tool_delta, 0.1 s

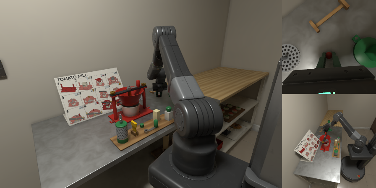R 127 458 1140, -2 91 41, 100 0 6, 20. Base. Camera 475, -2 36 93, 100 4 0

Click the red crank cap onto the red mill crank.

R501500497500500500480
